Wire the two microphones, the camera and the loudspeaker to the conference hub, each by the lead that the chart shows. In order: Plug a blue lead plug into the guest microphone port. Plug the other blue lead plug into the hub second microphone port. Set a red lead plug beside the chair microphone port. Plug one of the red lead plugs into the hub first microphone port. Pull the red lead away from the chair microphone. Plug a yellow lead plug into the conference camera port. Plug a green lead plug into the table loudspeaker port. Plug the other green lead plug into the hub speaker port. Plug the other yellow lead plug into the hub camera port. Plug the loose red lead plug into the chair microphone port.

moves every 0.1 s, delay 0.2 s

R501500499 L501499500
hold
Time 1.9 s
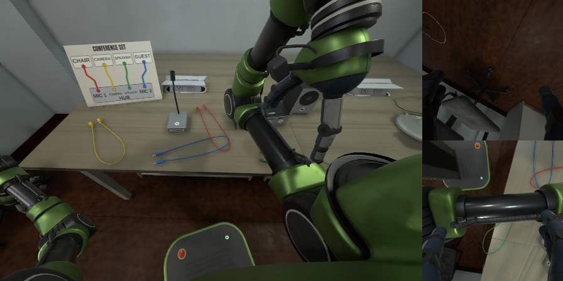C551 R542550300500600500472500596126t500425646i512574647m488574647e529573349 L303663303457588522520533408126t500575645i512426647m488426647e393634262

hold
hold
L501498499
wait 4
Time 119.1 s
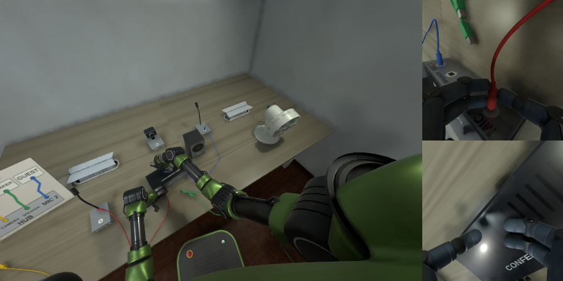C551 R427702355477597503597524490026t500478629i512521631m488521630e519648291 L433713323543573554442568454008t500514630i512490632m488487631e449659220

Lt500492495i500505497m500507497
Lt500492496i500506497m500507497
Lt500492496
L499500502
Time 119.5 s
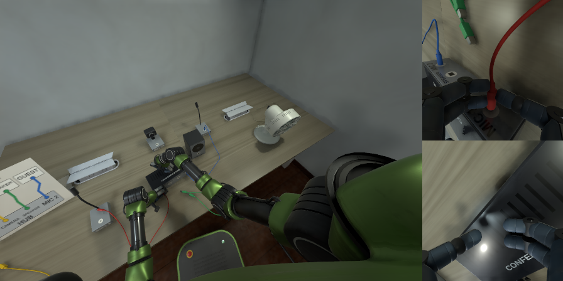C551 R427702355477597503597524489026t500478629i512521631m488521630e519648291 L433713323543573554442568454006t500511628i512489630m488488630e449659220

L498500503t500492495
L496500505
L494499507t500490494i500508496m500508496
L493499508t500490493i500509495m500509495
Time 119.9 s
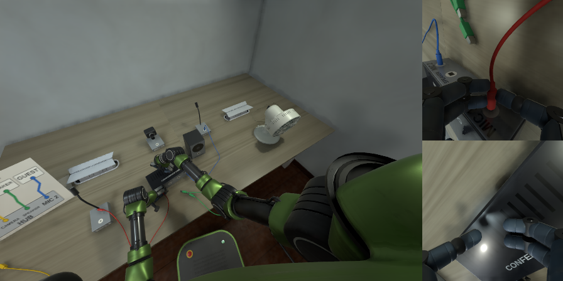C551 R427702355477597503597524490026t500478629i512521631m488521630e519648292 L433713323543573554442568454006t500511629i512489630m488488630e449659221

L493500509
Ri500503503 Lt500490494
L496501507
L497499506
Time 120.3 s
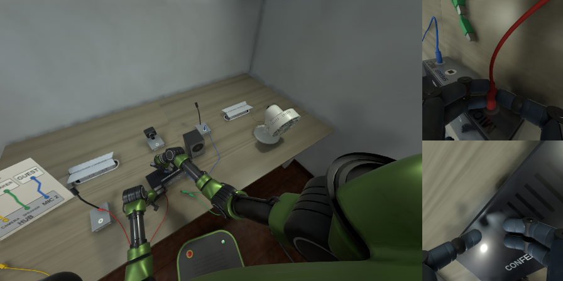C551 R427702355476597503597524490026t500478629i512521631m488521630e518648292 L432713325543573553442568454005t500511628i512490630m488488630e448660223

L496498506
L495497505
Rm500508505 L495497504
L495499504
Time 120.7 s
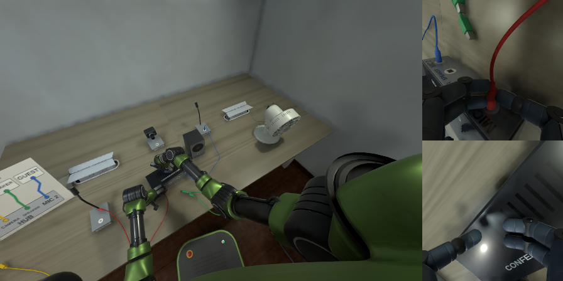C551 R427702355476597503597524490026t500478629i512521631m488521631e518648292 L432713325543573553442568454005t500511628i512490630m488488630e448660223

L496500504
L497500505
Ri500504503 L498500506
hold
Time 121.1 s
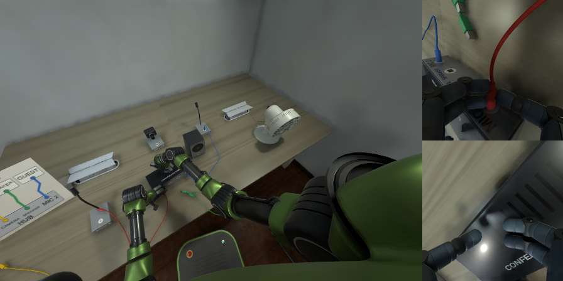C551 R427702355476597503597524490026t500478629i512521631m488521631e518648292 L431713325543573553442568454005t500511628i512490630m488488630e448660223

Rm500509504 L497499505
L498499503
L499499501
L501499499
Ri500503502 L502499497
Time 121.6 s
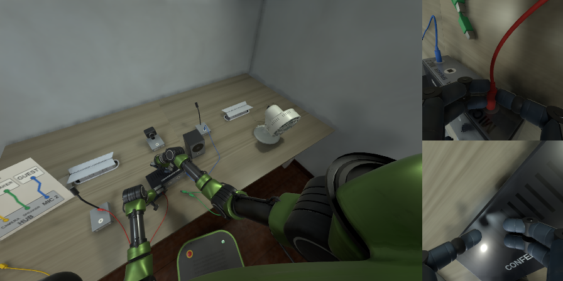C551 R427702355476597503597524490026t500478629i512521631m488521631e518648292 L432713324543573554442568454005t500511628i512490630m488488630e448660222

Rm500508504
hold
L502500498
Rm500507504
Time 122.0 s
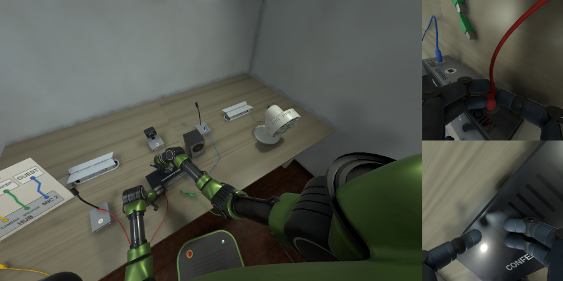C551 R427702355477597503597523489027t500478629i512522631m488522631e519648291 L432713324543573554442568454005t500511628i512490630m488488630e449659221

hold
Li500508496
Ri500502502 Lt500495496i500504497m500505497
Lt500504500i500495500m500497500
Lt500510501i500490500m500492500
Rm500507504 L502500498t500511502i500489501m500491500
Li500493501
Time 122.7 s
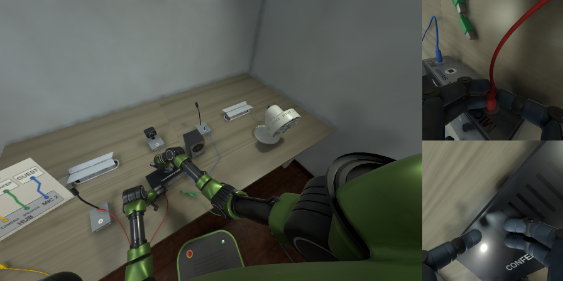C551 R427702355477597503597524489027t500478629i512522631m488522630e519648291 L432713324543573554442568454009t500513628i512488630m488486630e449659221

Lm500497500
Ri500502503 Lt500501500
Rm500507505 L500499499
R503506498 L499497497
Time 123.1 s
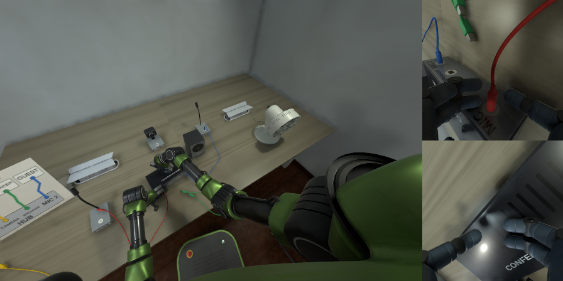C551 R427702355477597503597524490027t500478629i512522630m488521630e519647291 L433713323543573554443568454027t500523630i512479631m488479630e449659221

R503501498 L498493495
R504493498i500502502 L496486491
R504483498 L495477488
R504469498i500500499m500505502 L496464487
R503457498i500499498m500497498 L499454487
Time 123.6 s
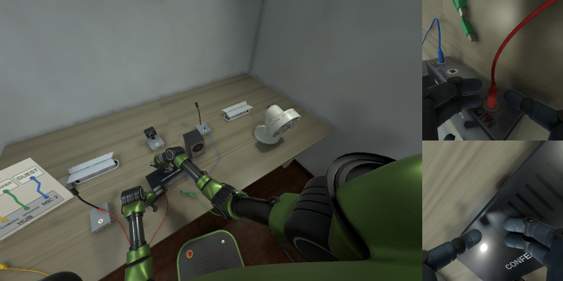C551 R428701354477597503597523490029t500478629i512523633m488525634e520648290 L432710321543573554443568454027t500523630i512479631m488479630e451659218

R503449499m500494496 L502450489
R502446500i500499499 L503452492
R501448500 L503461495
R501454500 L503472497
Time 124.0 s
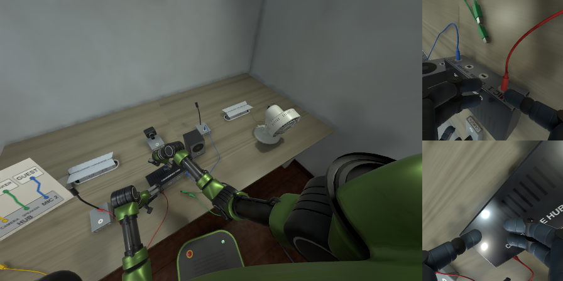C551 R428686354476597503596524490028t500478629i512522631m488523632e520648291 L431694317543573554442568454027t500523630i512479631m488479630e451659217

R501465499 L502485498
R501475499
R501486499
hold
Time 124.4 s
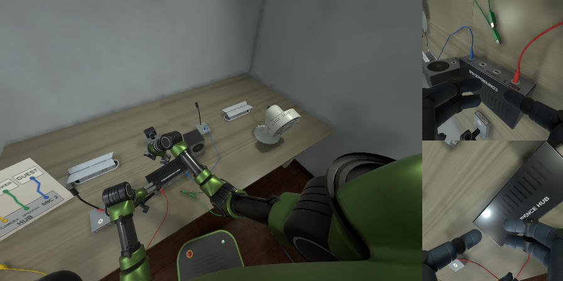C551 R429671354476597503596524490027t500478629i512521631m488522631e518646292 L432685316543573554443568454027t500523630i512479631m488479630e451659218

hold
hold
R501500499
hold
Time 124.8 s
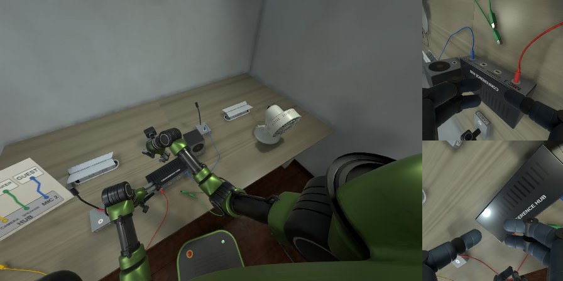C551 R429669354476597503597524490027t500478629i512521631m488522631e517646293 L432685316543573554443568454027t500523630i512479631m488479630e451659218

L502499499
hold
hold
L501499499
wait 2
Lt500502502i500498502m500498502
Lt500513511i500487511m500487511
Lt500532517i500468517m500468517
Lt500544513i500460513m500460513
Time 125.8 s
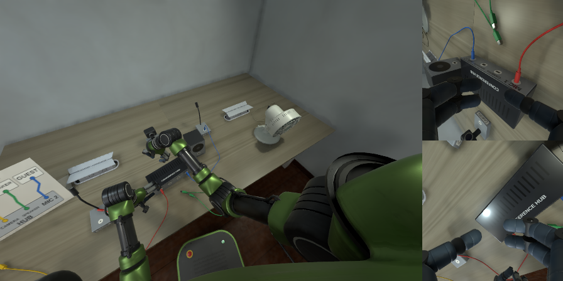C551 R429669354476597503597524490027t500478629i512521631m488522631e518646293 L432684315543573554443568454034t500526633i512475635m488475634e451659218

Lt500537505i500465505m500466505
hold
Lt500509498i500488498m500488498
Lm500493499
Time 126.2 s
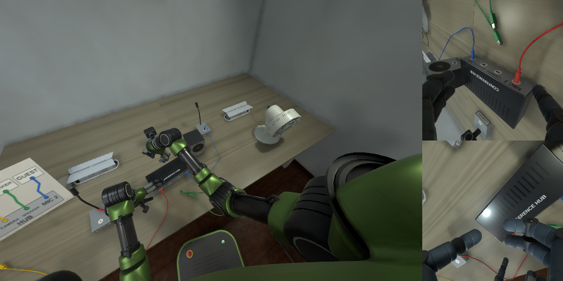C551 R429669354476597503597524490027t500478629i512521631m488522631e518646293 L432684315543573554443568454122t500572646i512432648m488433647e451659218

Li500496499
Rt500498502i500502502m500501502
Rt500486511i500513510m500512510
Rt500467518i500532517m500532517
Rt500456513i500540513m500540513
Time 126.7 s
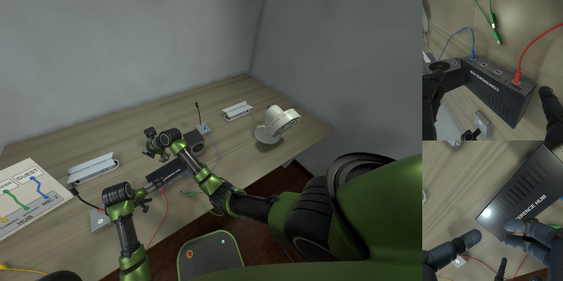C551 R429669354476597503597524490029t500476631i512523632m488523633e518646293 L432684315543573554443568454126t500575645i512426646m488426646e451659218

Rt500464504i500534505m500535505
Rt500480499i500519500m500519500
Rt500491498i500512498m500512498
Ri500507499
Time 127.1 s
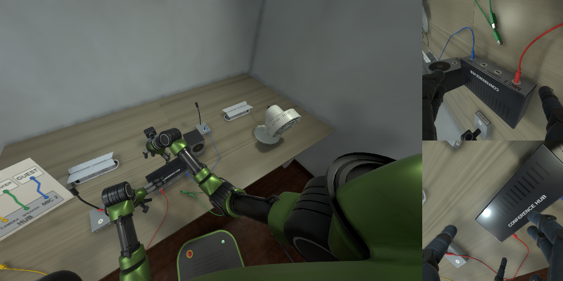C551 R429669354476597503597524490117t500431646i512565648m488566648e518646293 L432684315543573554443568454126t500575645i512426646m488426646e451659218

Rt500498500
R503499500t500509500i500490500m500492500 L498498501501498500500t500491500i500509500m500509500
R507499501501499500500t500513500i500487500m500488500 L494496505502494499500t500487500i500513500m500512500
R514499502502499500500i500489500m500489500 L487493511504486496500t500488500i500512500m500511500
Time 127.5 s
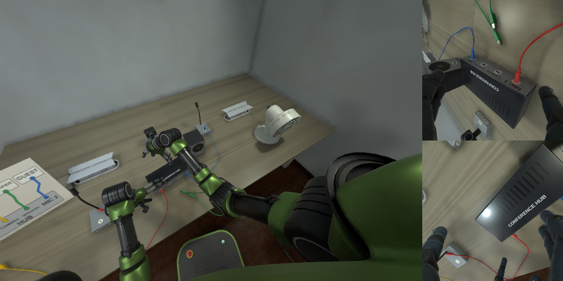C551 R429669354476597503597524490126t500425645i512574646m488573647e518646293 L432684315543573554443568454126t500575645i512426646m488426647e451659218

R522499503503499500500t500511499i500489499m500490499 L478490517506478493500t500489500i500511500m500511500
R530499505504499500500t500512500i500489500m500489500 L469487521507469490500t500488500i500512500m500511500
R536499507505499500500t500512500i500488500m500489500 L462484522508461488500t500488500i500512500m500511500
R540499507506499500500t500512500i500488500m500488500 L458483519509457486500t500488500i500512500m500511500
